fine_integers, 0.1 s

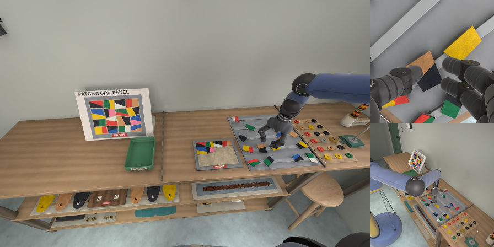R 616 -522 61, 0 1 -100, -67 -74 -1, 24, tips 0 -24 176, 15 22 178, -15 23 178. Base. Head -5 45. Camera 136 -15 725, 71 -5 -71, -8 -100 -1
61613,-52209,6116,-29156,11318,8,2441,0,-2437,17629,1517,2235,17797,-1517,2273,17788,0,0,0,-796,7809

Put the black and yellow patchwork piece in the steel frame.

61394,-58634,6137,-28188,13726,-30,2389,0,-2440,17623,1517,2226,17802,-1517,2197,17800,-3,-5,-4,-789,7804
